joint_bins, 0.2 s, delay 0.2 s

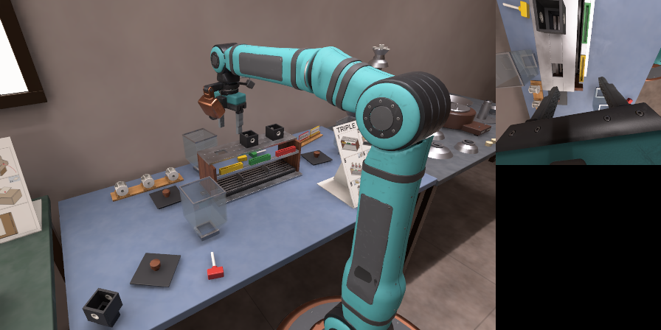R joints 10 -1 95 0 86 -102, 641 -99 282, 1 0 -100, -100 -4 -1, 74. Base. Camera -47 526 668, 60 -62 -50, -72 -69 -1

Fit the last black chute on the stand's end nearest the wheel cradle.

109 123 133 129 128 124 171 128 128 128
